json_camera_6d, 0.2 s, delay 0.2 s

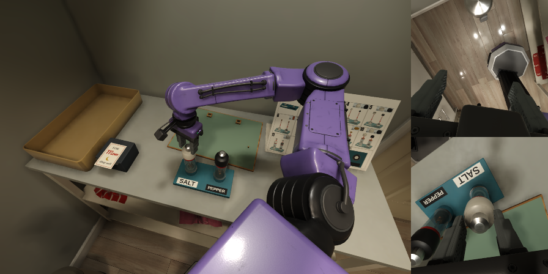R -60 33 627, 0 65 76, -82 -44 37, 42. L -531 257 76, 0 65 76, 73 -52 45, 94. Base. Head -43 50. Camera 683, 0 -65 -76
{"right": {"position": [-0.060, 0.033, 0.627], "rotation": [-0.571, 0.626, -0.532, -0.821, -0.436, 0.368], "gripper": 0.042}, "left": {"position": [-0.531, 0.257, 0.076], "rotation": [-0.685, -0.554, 0.473, 0.728, -0.521, 0.445], "gripper": 0.094}, "base": [0.000, 0.000, 0.000], "head": [-0.755, 0.864]}

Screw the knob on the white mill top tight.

{"right": {"position": [-0.060, 0.019, 0.611], "rotation": [-0.570, 0.627, -0.532, -0.822, -0.436, 0.368], "gripper": 0.042}, "left": {"position": [-0.531, 0.258, 0.076], "rotation": [-0.685, -0.554, 0.473, 0.728, -0.521, 0.445], "gripper": 0.094}, "base": [0.000, 0.000, 0.000], "head": [-0.755, 0.864]}
